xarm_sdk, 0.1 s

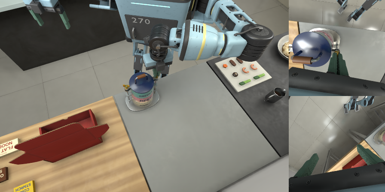R 310 -380 339, 0 1 -100, 0 100 1, 110. L 378 72 190, -1 0 -100, -45 89 0, 3. Base. Camera 837 105 817, -47 -9 -88, -18 98 -1
right.set_servo_cartesian([309.8, -379.7, 339.2, 179.7, 0.2, -179.9])
right.set_gripper_position(850)
left.set_servo_cartesian([378.0, 71.6, 190.1, 179.8, -0.4, -153.2])
left.set_gripper_position(25)
base.move(0.0, 0.0, 0.0)

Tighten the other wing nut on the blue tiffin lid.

right.set_servo_cartesian([309.6, -379.6, 339.4, 179.7, 0.2, -179.9])
left.set_servo_cartesian([377.3, 72.2, 190.1, 180.1, -0.8, -182.7])
left.set_gripper_position(2)
base.move(0.0, -0.1, 0.0)
